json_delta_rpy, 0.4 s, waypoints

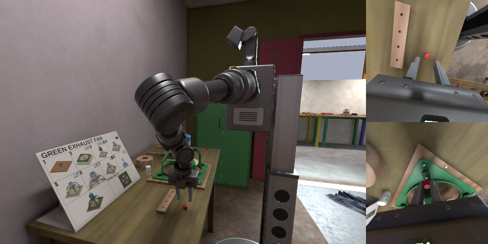R 513 -93 80, -17 14 -97, -64 -77 0, 17. L 268 334 61, 2 -22 -98, -100 -8 0, 36. Base. Camera 51 950 459, 34 -93 -14, -94 -34 0

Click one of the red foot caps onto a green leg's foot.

{"right": {"position": {"x": 0.7, "y": 2.3, "z": -12.1}, "rotation": {"roll": 0.2, "pitch": -0.3, "yaw": -0.1}, "grip": 0.00}, "left": {"position": {"x": -0.4, "y": -0.5, "z": 0.7}}, "base": {"forward": -0.2, "left": 0.0, "turn_left": 0.0}}
